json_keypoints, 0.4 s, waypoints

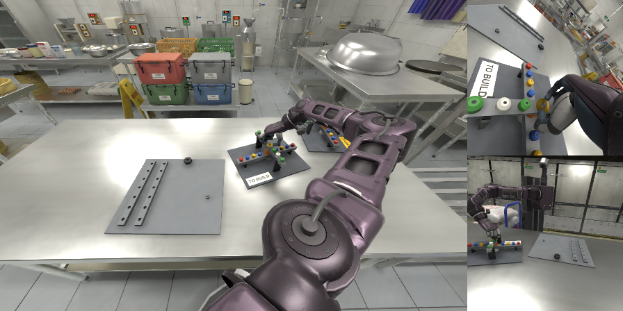R 298 -574 92, 0 4 -100, 92 40 2, 13, tips 14 21 91, 14 56 92, 5 38 53, -9 36 48, -18 35 43. Base. Head -52 44. Camera 100 -69 535, 44 -56 -70, -79 -61 0
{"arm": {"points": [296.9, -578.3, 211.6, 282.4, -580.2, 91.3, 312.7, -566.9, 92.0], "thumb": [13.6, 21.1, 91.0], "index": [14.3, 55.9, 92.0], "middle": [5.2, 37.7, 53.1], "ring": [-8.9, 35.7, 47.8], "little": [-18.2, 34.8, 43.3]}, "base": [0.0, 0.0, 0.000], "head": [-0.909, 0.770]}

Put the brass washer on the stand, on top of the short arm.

{"arm": {"points": [297.7, -577.8, 207.6, 288.4, -577.5, 87.5, 306.7, -569.5, 87.8], "thumb": [13.6, 26.1, 89.0], "index": [15.6, 48.5, 88.7], "ring": [-9.1, 35.9, 47.6], "little": [-17.7, 34.3, 44.0]}, "base": [0.1, 0.0, 0.000]}
